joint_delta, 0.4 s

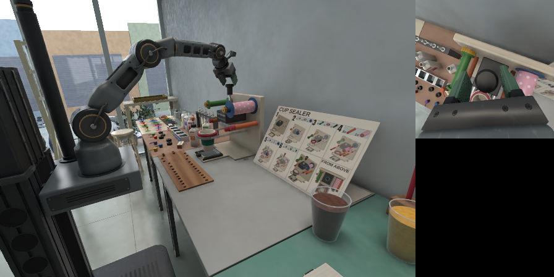R joints -11 40 54 15 48 -24, 723 171 399, 57 31 -76, 49 -87 0, 57. Torso joints 510. Base. Camera 151 -766 452, 39 87 -32, 90 -43 -7

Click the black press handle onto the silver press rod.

R493404572488522518514 B500500500
